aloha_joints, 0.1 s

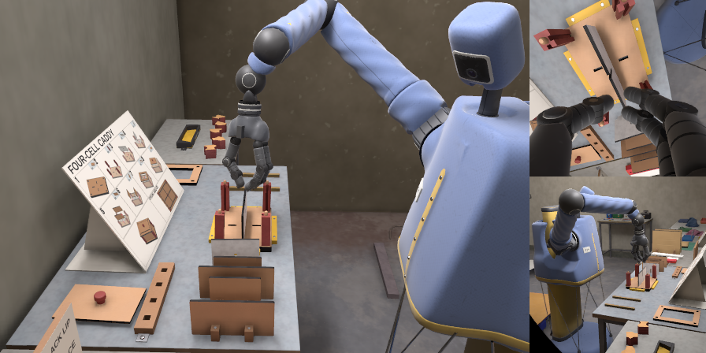R joints 131 36 -108 125 -65 30 21, 596 -63 164, 2 20 -98, -95 31 4, 11, tips 0 -17 176, 15 18 178, -15 16 178. Torso joints 456. Base. Camera 392 976 671, 13 -90 -42, -99 -15 1
[2.285, 0.635, -1.878, 2.178, -1.130, 0.518, 0.372, 0.07, 0.000, -0.017, 0.176, 0.015, 0.018, 0.178, -0.015, 0.016, 0.178, 0.456, 0.000, 0.000, 0.000]

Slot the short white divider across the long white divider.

[2.273, 0.548, -1.847, 2.191, -1.140, 0.471, 0.702, 0.08, 0.000, -0.018, 0.176, 0.015, 0.018, 0.178, -0.015, 0.017, 0.178, 0.458, 0.000, 0.000, 0.000]
